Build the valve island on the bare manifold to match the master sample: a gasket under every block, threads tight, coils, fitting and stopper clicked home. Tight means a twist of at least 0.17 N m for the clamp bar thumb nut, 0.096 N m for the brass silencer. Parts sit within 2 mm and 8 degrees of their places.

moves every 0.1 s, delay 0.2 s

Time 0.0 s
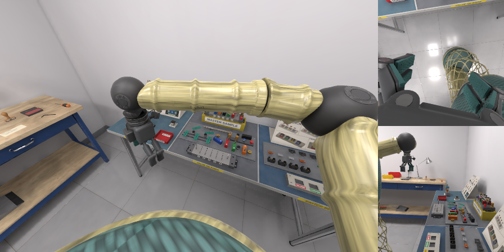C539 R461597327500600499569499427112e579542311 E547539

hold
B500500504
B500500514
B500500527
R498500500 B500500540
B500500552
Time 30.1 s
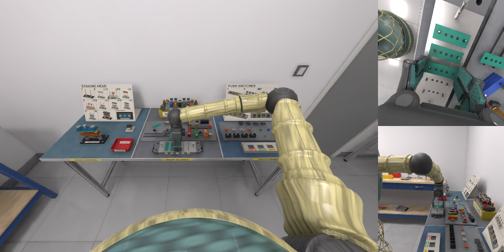C542 R481665384500600500499500600072e595573367 E490542

R500504499
hold
hold
R499501500
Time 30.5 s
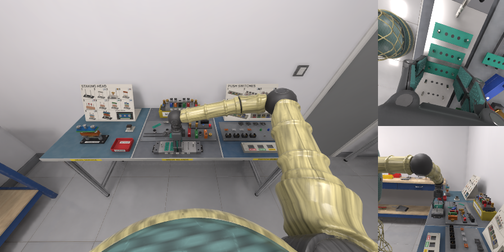C542 R481666384500600500499500600072e595574367 E490542

hold
R500501500500500500510
R500501500500500500507
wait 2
R499498500
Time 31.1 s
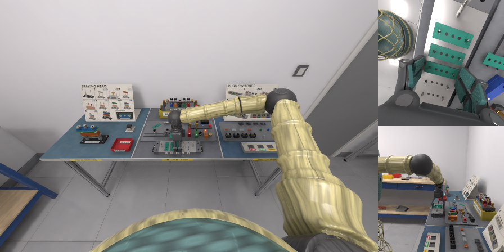C542 R481667384500600500499500600079e595574367 E490542

R498490501501501500500e500498500
R496482505501502500500e500494500
R485483517500508500500e488494504
R473489530500514500500e471499509
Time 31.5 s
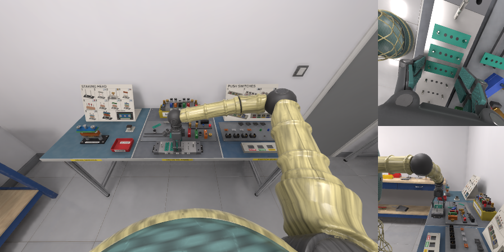C542 R480666384500600500499500600079e595574367 E490542

R466495538500518500500e462502511
R464499541500519500500e460502510
R464499541500519501500e458504509
R463499542501519501500e455505508
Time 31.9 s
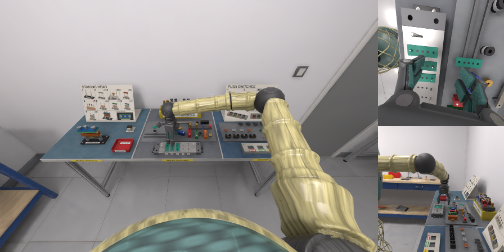C542 R469662397500600500521500598079e585574370 E490542

R464499542501519500500e456507506
R463500542501520500500e451507505
R464500542501520500500
R464501542501519501500e448508501
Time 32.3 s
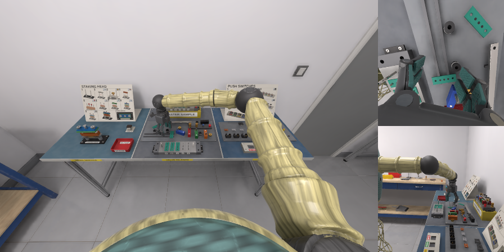C542 R453661416501600499548501588079e565576374 E490542

R466504540502518501500e450512499
R470509535502516500500e451514496
R478512525502512500500e462514496
R488515514502507500500
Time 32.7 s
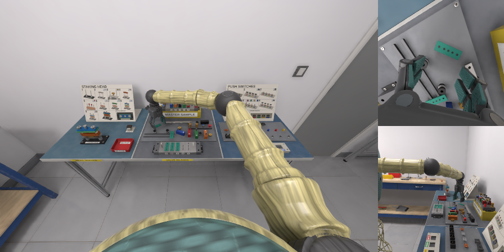C542 R440662431500600499568501573079e543580374 E490542

R496511506
hold
hold
hold
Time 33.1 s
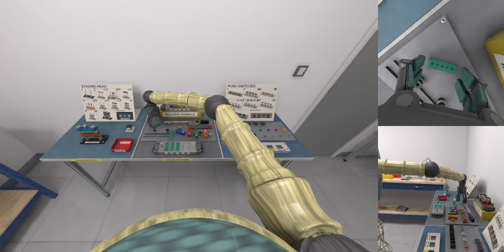C542 R434666439501600500576500565079e531584373 E490542

R500507501500500501500
R501514502
R501516501
R500513500
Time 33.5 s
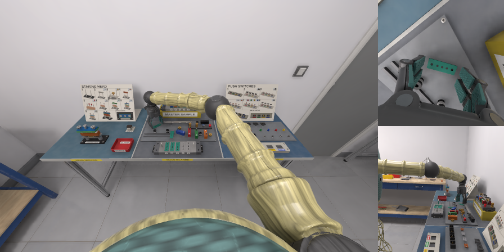C542 R434668439500600500576500565079e531584373 E490542

R499507499
R500502499
R500502499500500500497
R500502500500500500490
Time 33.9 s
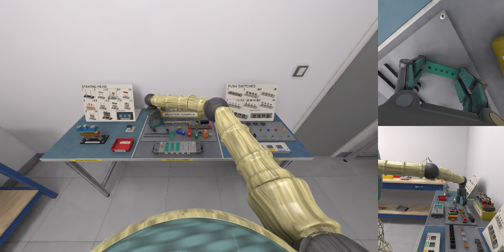C542 R434672439500600500576500565079e530587373 E490542

hold
R499503499500500500495
hold
hold
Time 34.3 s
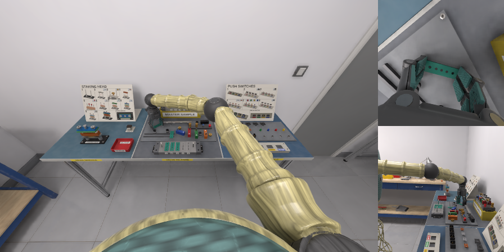C542 R434672440500600500576501565072e530587373 E490542

hold
R500491499
R502478497501499500500e508489503
R511468488501495500500e524481505
R524468477500490500500e542478506
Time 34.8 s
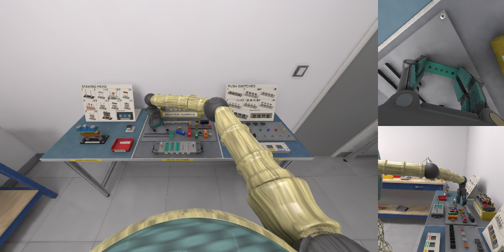C542 R434672439500600500576501565072e530586373 E490542

R535476467499484500500e556480504
R542489459499481500500e561486502
R544498456499480499500e561489498
R544500456498480499500e556494496
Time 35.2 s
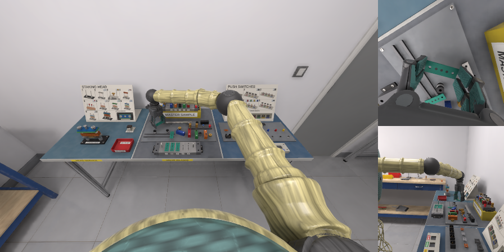C542 R441660432500600502569499572072e548578375 E490542

R544499456498480499500e555493493
R545501456498480499500e553495491
R545501456499480499500e553496488
R545500456499480499500e549496487
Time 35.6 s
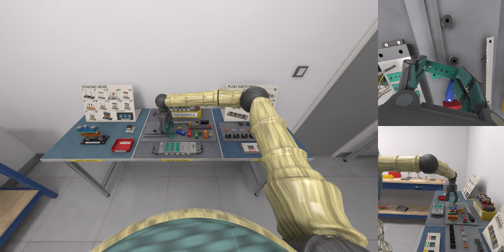C542 R462659411499600502541499591072e573574373 E490542

R543502457499481499500e548496485
R540504461498482499500e543498485
R529511471498487499500e529503489
R518514482499492499500e518505493
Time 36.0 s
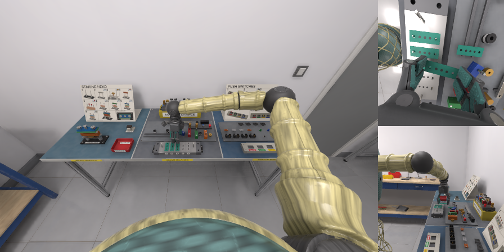C542 R481659393499600502513498599072e595571367 E490542

R508511491
hold
hold
hold
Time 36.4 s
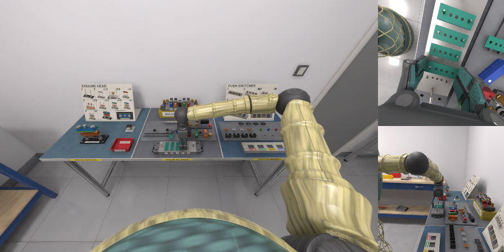C542 R490662384500600500500500600072e604572363 E490542

hold
R500502499
R499504499
R499505500
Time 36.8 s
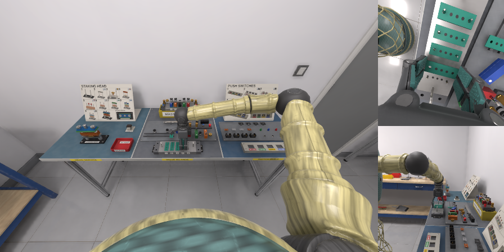C542 R490662384500600500500500600072e604572364 E490542

R500506500
R500506500
R500505500
R500504500
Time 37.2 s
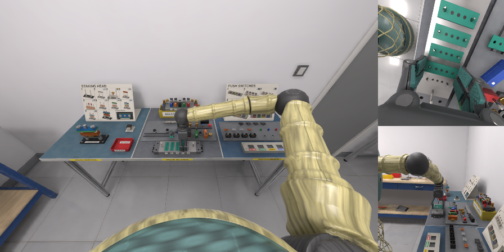C542 R490665383500600500500500600072e604573364 E490542

R499504500
hold
R500501500
hold
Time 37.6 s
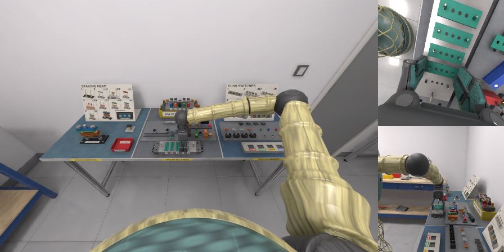C542 R490666384500600500500500600072e603574364 E490542

hold
R500500500
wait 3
R499500500500500500510
R499500500500500500507
hold
hold
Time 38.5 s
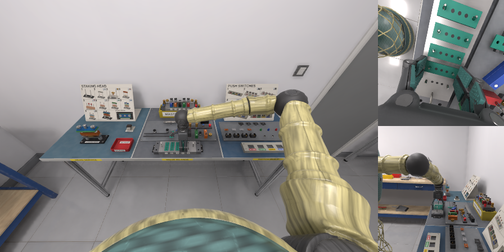C542 R490666384500600500500500600076e603574364 E490542

R500496500
R499487501500499500500
R494478507
R486472517e488489504
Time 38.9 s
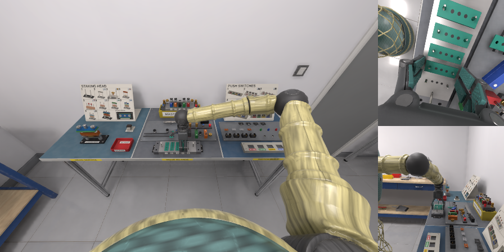C542 R490665384500600500500500600079e603573364 E490542

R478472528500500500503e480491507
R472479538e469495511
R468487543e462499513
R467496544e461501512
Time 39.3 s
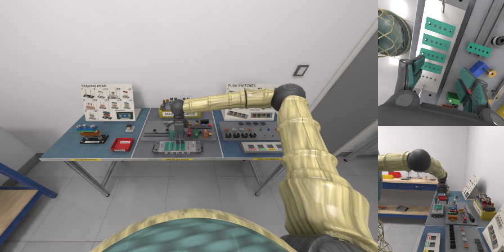C542 R483653393500600500499500600082e598568366 E490542

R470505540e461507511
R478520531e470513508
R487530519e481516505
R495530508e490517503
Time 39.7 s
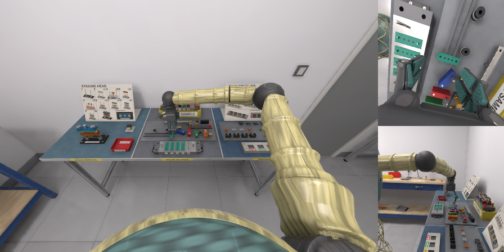C542 R470654411500600499499501600082e582569371 E490542

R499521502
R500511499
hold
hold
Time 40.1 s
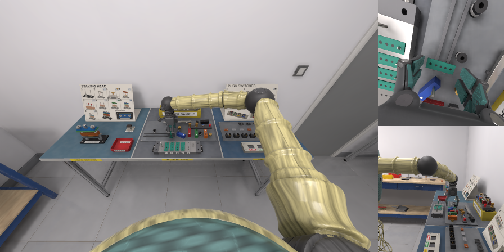C542 R467665414500600500499500600082e576576372 E490542

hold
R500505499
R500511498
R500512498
